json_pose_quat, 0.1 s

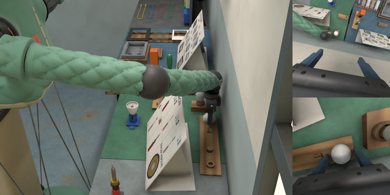R 841 185 29, 0 0 -100, 3 100 0, 76. L 822 362 639, 0 0 -100, 0 100 0, 110. Camera 718 -1155 1037, -11 82 -56, 99 11 -4
{"right": {"position": [0.841, 0.185, 0.029], "rotation": [0.001, -0.015, -1.000, 0.000], "gripper": 0.076}, "left": {"position": [0.822, 0.362, 0.639], "rotation": [0.001, 0.000, -1.000, 0.000], "gripper": 0.110}}

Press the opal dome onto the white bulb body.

{"right": {"rotation": [0.002, -0.015, -1.000, 0.000], "gripper": 0.052}}
